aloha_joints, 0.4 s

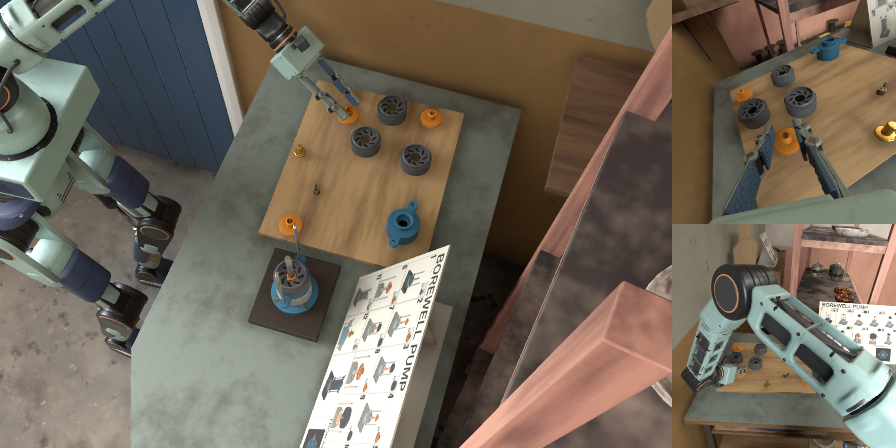R joints -45 65 9 89 -95 57 -32, 572 331 850, 77 -28 -57, -34 -94 0, 34. Torso joints 414. Base. Camera 799 -537 2054, -13 43 -89, 97 25 -2
[-0.785, 1.143, 0.156, 1.556, -1.654, 1.000, -0.562, 0.24, 0.414, 0.000, 0.000, 0.000]

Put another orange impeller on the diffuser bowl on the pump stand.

[-0.788, 1.159, 0.152, 1.547, -1.663, 0.996, -0.550, 0.24, 0.414, 0.000, 0.000, 0.000]
